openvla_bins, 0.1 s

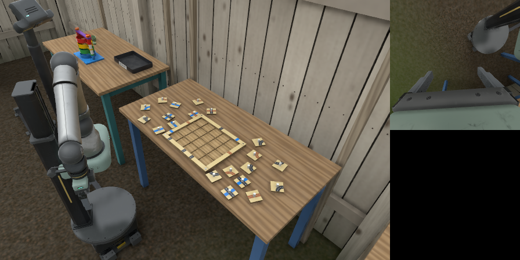R -413 248 1059, 0 77 64, -28 -61 74, 110. Base. Camera 1809, 0 -77 -64

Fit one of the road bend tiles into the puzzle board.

130 128 129 128 129 129 255 128 128 128
